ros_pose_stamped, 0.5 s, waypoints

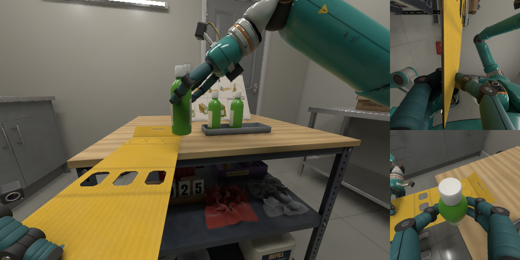R 495 16 916, 22 73 -65, 96 -29 0, 41, tips 0 -32 145, 12 25 146, -12 27 147. L 269 129 780, -3 -99 -15, -1 -14 99, 0, tips 0 6 145, 12 -7 146, -12 -7 146. Base. Head -2 15. Camera 184 -3 922, 97 -3 -26, -4 -100 0
right_pose: {position: {x: 0.4947, y: 0.0155, z: 0.9163}, orientation: {x: -0.729, y: -0.542, z: -0.334, w: 0.251}}
right_gripper: {position: 0.0409}
right_thumb: {thumb_x: 0.0000, thumb_y: -0.0323, thumb_z: 0.1450}
right_index: {index_x: 0.0115, index_y: 0.0247, index_z: 0.1461}
right_middle: {middle_x: -0.0115, middle_y: 0.0267, middle_z: 0.1466}
left_pose: {position: {x: 0.2694, y: 0.1290, z: 0.7798}, orientation: {x: 0.757, y: -0.014, z: -0.008, w: 0.654}}
left_gripper: {position: 0.0000}
left_thumb: {thumb_x: 0.0000, thumb_y: 0.0065, thumb_z: 0.1447}
left_index: {index_x: 0.0115, index_y: -0.0066, index_z: 0.1461}
left_middle: {middle_x: -0.0115, middle_y: -0.0069, middle_z: 0.1461}
base: {forward: 0.0000, left: 0.0000, turn_left: 0.000}
head: {pan: -0.036, tilt: 0.263}

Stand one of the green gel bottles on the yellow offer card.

right_pose: {position: {x: 0.5637, y: 0.1058, z: 0.9068}, orientation: {x: -0.721, y: -0.554, z: -0.328, w: 0.256}}
right_gripper: {position: 0.0263}
right_thumb: {thumb_x: 0.0000, thumb_y: -0.0168, thumb_z: 0.1412}
right_index: {index_x: 0.0115, index_y: 0.0137, index_z: 0.1433}
right_middle: {middle_x: -0.0115, middle_y: 0.0127, middle_z: 0.1432}
left_pose: {position: {x: 0.2694, y: 0.1292, z: 0.7796}, orientation: {x: 0.757, y: -0.014, z: -0.008, w: 0.654}}
left_thumb: {thumb_x: 0.0000, thumb_y: -0.0098, thumb_z: 0.1365}
left_index: {index_x: 0.0115, index_y: 0.0093, index_z: 0.1381}
left_middle: {middle_x: -0.0115, middle_y: 0.0111, middle_z: 0.1361}
base: {forward: 0.0000, left: 0.0001, turn_left: 0.000}
head: {pan: -0.038, tilt: 0.263}
